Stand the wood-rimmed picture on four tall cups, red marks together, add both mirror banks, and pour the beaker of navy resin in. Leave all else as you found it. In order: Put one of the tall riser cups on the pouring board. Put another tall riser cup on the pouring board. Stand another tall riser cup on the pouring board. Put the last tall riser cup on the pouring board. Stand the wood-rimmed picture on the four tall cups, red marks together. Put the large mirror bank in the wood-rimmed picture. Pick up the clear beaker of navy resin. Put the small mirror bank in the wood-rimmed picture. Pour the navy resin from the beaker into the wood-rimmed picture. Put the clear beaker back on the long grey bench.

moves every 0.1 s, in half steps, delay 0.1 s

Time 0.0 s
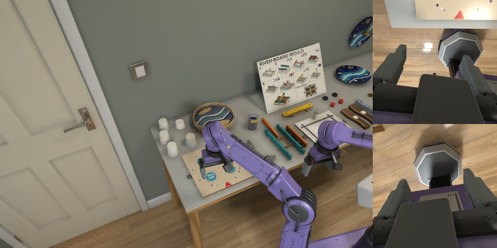C543 R610720403500600500598500521094e688689382 L510707397500600500598500521094e570684348

hold
R500498500 L500498500
R500492500e500492500 L500490500e500492500
R500482500e500482500 L500482500e500482500
R500470500e500470500 L500470500e500470500
R500460500e500460500 L500462500e500460500
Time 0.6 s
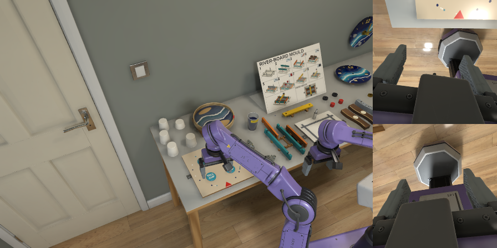C543 R610718403500600500598500521094e688686382 L510705397500600500598500521094e569682348

R500452500e500452500 L500452500e499452498
R500444500e498448497 L500442500e496448498
R500438500e496446495 L500436500e492446496
R500442500e498446497 L500442500e496448498
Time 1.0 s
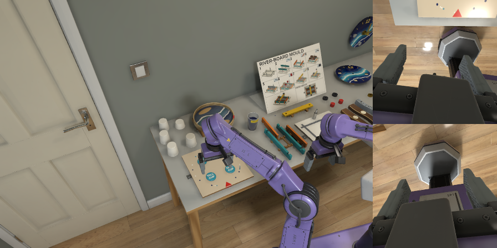C543 R610709403500600500598500521094e688677382 L510696397500600500598500521094e569673347

R500444500e499448498 L500444500e499448498
R502448499e500448500 L500448500e500448500
R502446499e500448500 L500448500e500448500
R502450499e501448502 L502450499e503450500
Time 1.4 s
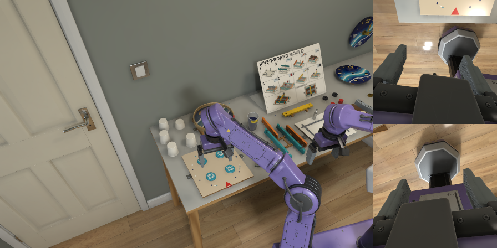C543 R610699403500600500598500521094e687668382 L510686397500600500598500521094e568664347

R500450500e500448500 L502450499e503450500
R500452500e500450500 L500450500e503450500
R500448500e499448498 L500448500e500450500
R500450500e500450500 L500450500e500450500
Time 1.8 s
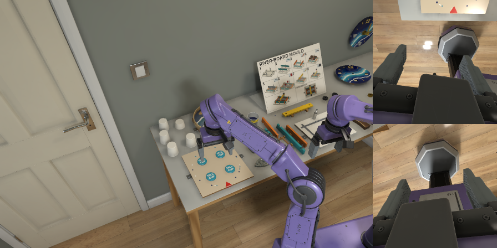C543 R610690403500600500598500521094e688659382 L510677397500600500598500521094e568655347

R500450500e500450500 L500452500e500450500
R500450500e500450500 L500450500e500450500
R500450500e500450500 L500450500e500450500
R500452500e501450502 L500452500e500450500
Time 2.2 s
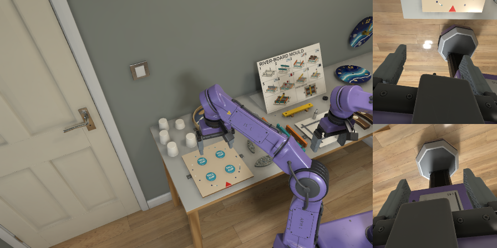C543 R610681403500600500598500521094e687650382 L510668397500600500598500521094e568646347

R499450498e501450502 L500450500e500450500
R500448500e500450500 L500448500e500448500
R500448500e500448500 L500448500e500448500
R500450500e500448500 L500450500e501448502
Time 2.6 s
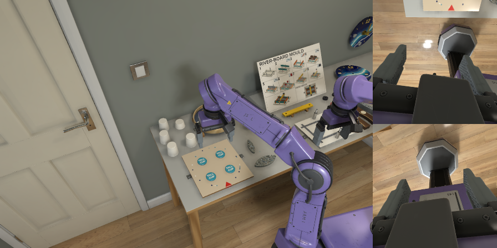C543 R610672403500600500598500521094e687641382 L510659397500600500598500521094e568637347

R500448500e500448500 L500448500e500448500
R500448500e500448500 L500448500e500448500
R500448500e500450500 L500448500e500448500
R500450500e500450500 L502450499e500450500
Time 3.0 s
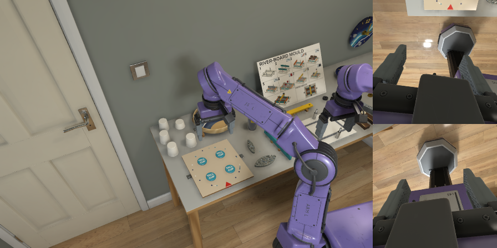C543 R610663403500600500598500521094e687632382 L510650397500600500598500521094e568627347

R500452500e501452502 L502452499e503452500
R500452500e501452502 L500452500e503452500
R502456499e502452503 L500456500e504452502
R502462499e505454504 L500462500e508454504
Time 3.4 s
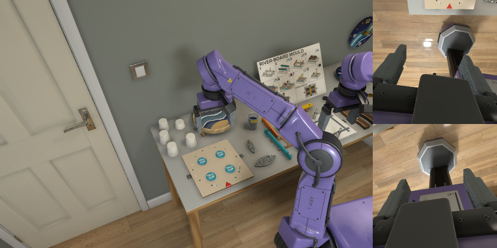C543 R610654403500600500598500521094e688623382 L510641397500600500598500521094e569619347

R500474500e504466505 L500472500e507464502
R500484500 L500484500e504478502
hold
hold
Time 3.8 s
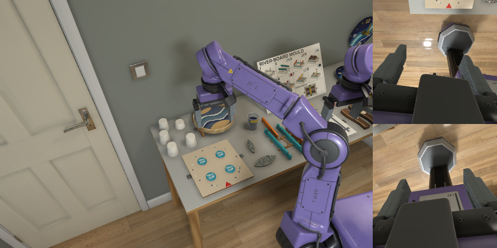C543 R610650403500600500598500521094e688618383 L510637397500600500598500521094e570614348

hold
hold
L500500500
L502508503497500500500
L501522509492498496500
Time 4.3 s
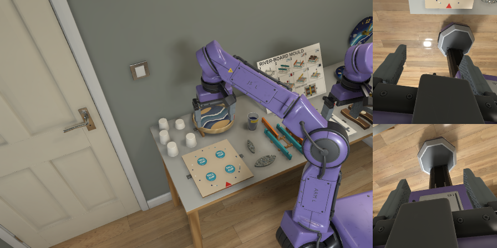C543 R610650403500600500598500521094e688618383 L510637397500600500598500521094e570614348

L503542518485498496500e484504512
L503562525478498494500e477506517
L507582530472498493500e472510523
L514600532467498492500e468514531
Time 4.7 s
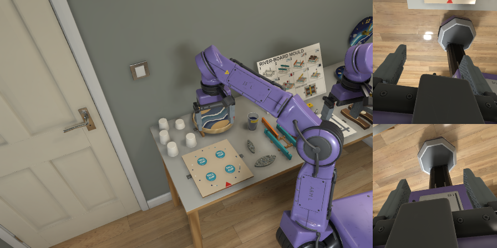C543 R610650403500600500598500521094e688619383 L511647401504599488597499522094e566615351

L519616533462498493500e464518536
L528626532460502492500e460520540
L534634530458504496500e453524541
L542638527459508498500e449530542
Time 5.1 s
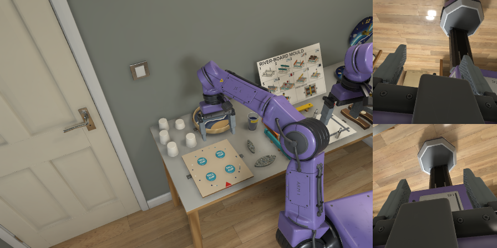C543 R610650403500600500598500521094e688619382 L515669407508593464598501522094e559619358

L548638522460512500500e445534543
L553632518464516502500e441538541
L556624519471520504500e436540537
L560614521481524504500e434542531
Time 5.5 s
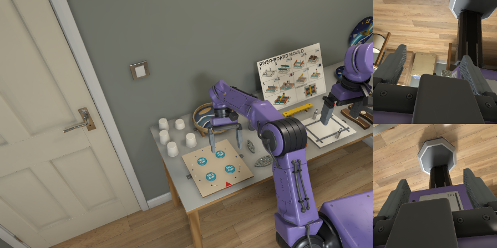C543 R610650403500600500598500521094e688619382 L524693410502582443599506513094e549626365

L562600524491524504500e430544526
L564586530501524502500e429546522
L563570536511520502500e430548516
L563554543520518500500e431550511
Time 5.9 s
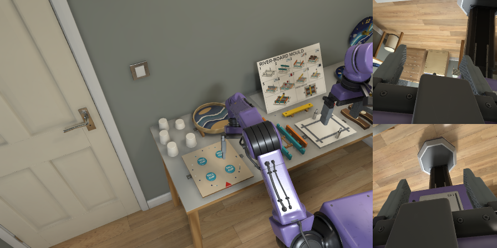C543 R610650403500600500598500521094e688618383 L535709415492580441600508498094e537634370

L558536549527512500500e432550505
L553518555535506497500e434548501
L545504559539500496500e438546496
L535490561541496495500e442546493
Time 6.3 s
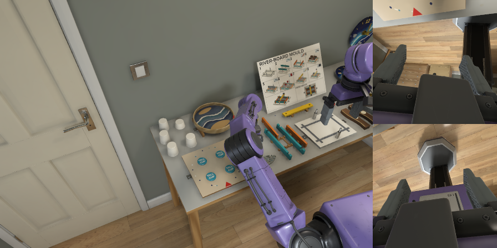C543 R610650403500600500598500521094e688618383 L544714425490590457599509494094e526642371

L525480561542490494500e446544490
L515470558542486494500e451540487
L506466555540484493500e457534485
L498464548535484494500e462530486
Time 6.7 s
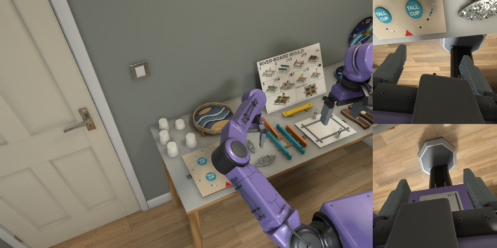C543 R610650403500600500598500521094e688619382 L548710435495598480600506503094e517650369

L493464542531484495500e468526486
L490468534526486496500e473520487
L492474526519488496500e480516490
L493482518513492498500e487510492
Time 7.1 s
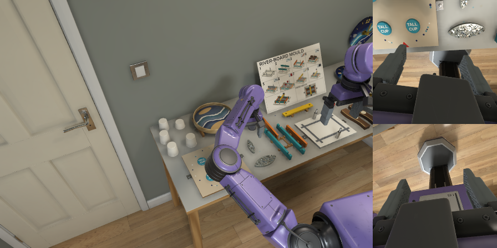C543 R610650403500600500598500521094e688618383 L546704442499600497599501513094e512654367

L496490508e494504495
L498496504504498499500e496502498
hold
L500498500
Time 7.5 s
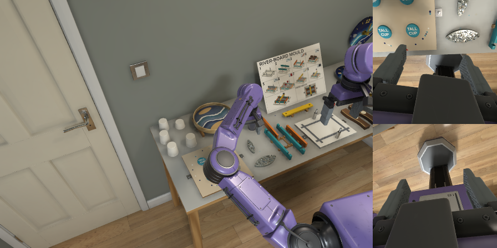C543 R610650403500600500598500521094e688618383 L546703443500600500599500515094e511654366

hold
hold
B502500503
B510500511
B521500524
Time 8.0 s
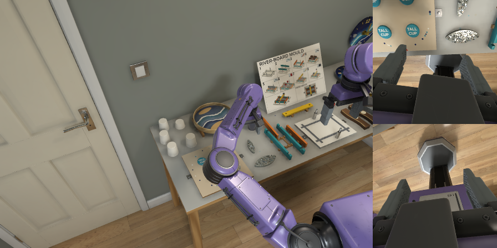C543 R610650403500600500598500522094e687618385 L545702443500600501599500516094e510654367

L496504505 B531501537
R493504510 B541502548
L492504503 B550503557
B556503564
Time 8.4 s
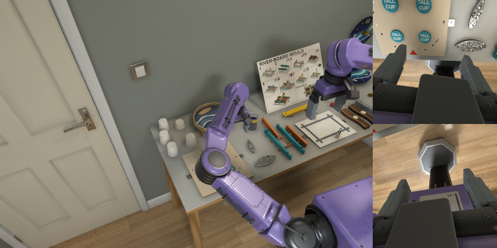C543 R595650415500600500594500533094e672618409 L526702447500600500596500527094e500654367

B561504569
R497500500 B565504574
L497502500 B567505577
B567505577
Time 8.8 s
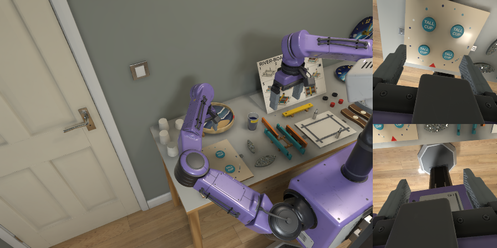C543 R566650433500600500585500553094e641618444 L492702448500600500588500547094e482654364

B565505574
B561504569
B556504563
B549503555
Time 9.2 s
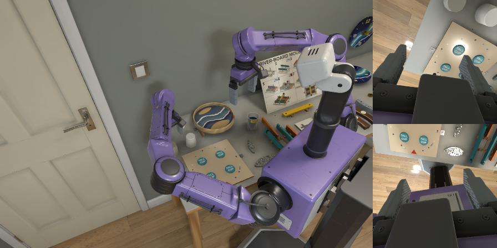C543 R532650443500600500571500570094e604618470 L456703442500600500575500566094e467654358

B541502546
B531502535
L506496498 B521501524
R508498497 L507496500 B510501510
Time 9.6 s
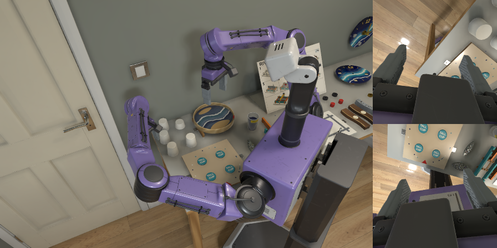C543 R510650446500600500561500579094e583618480 L436703435500600500566500575094e459654353

hold
R510498500 L507496502
hold
hold
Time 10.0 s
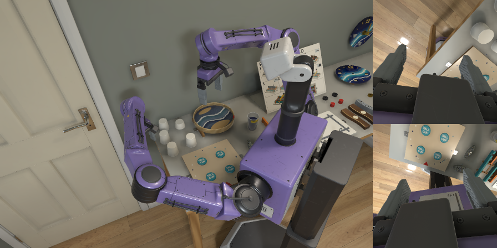C543 R511650446500600500561500579094e583618481 L436703435500600500566500575094e458654354

hold
hold
hold
hold
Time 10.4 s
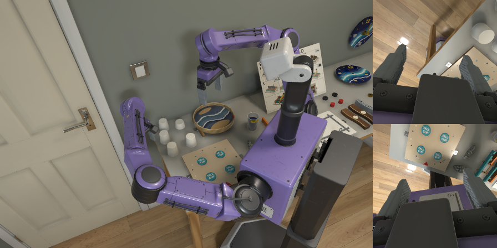C543 R510650446500600500561500580094e583618481 L435703434500600500565500576094e458654354

hold
hold
R493518508 B500500500
R486540518
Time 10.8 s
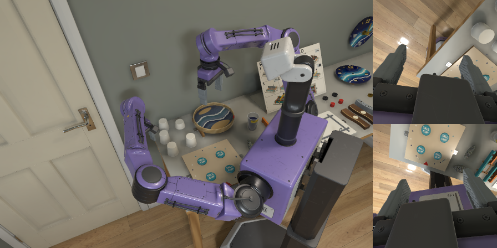C543 R510650446500600500561500580094e582619481 L435703434500600500565500576094e458654354

R476572532
R467594544500500500497e478540548
R462610550e473548554
R458616551e469554552
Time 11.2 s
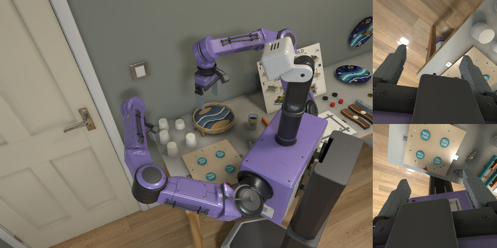C543 R505663452500600500561500580091e579625489 L435703434500600500565500576094e458654354

R458616551e470554547
R459616550500500500497e471556541
R461616551e471556538
R461616551e472558536
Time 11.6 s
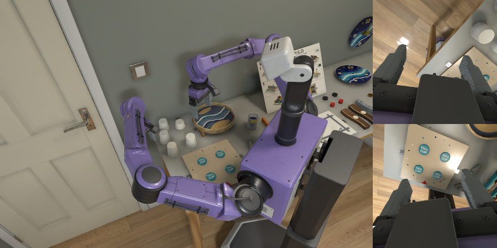C543 R498684461501600500561500580088e573634496 L435703434500600500565500576094e458654354

R459616552e469560532
R459616552501500502497e468562528
R459616552e471564524
R459616550e470564520
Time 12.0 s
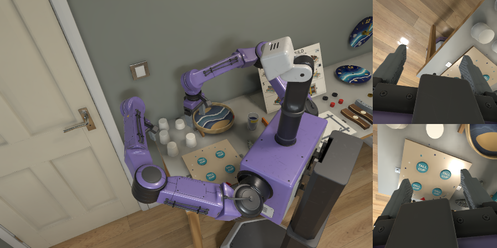C543 R491704470501600500561500580085e568645501 L435703434500600500565500576094e458654354

R461618548e470566517
R465614543e469564512
R475598531
R486576518
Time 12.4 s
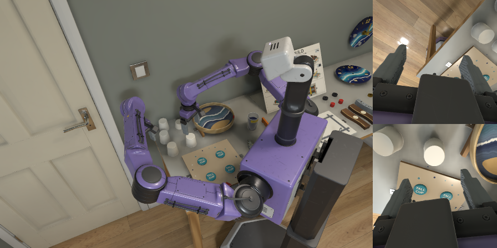C543 R484725478501600500561500580085e562656504 L435703434500600500565500576094e458654354

R495542506
R498518501
hold
hold
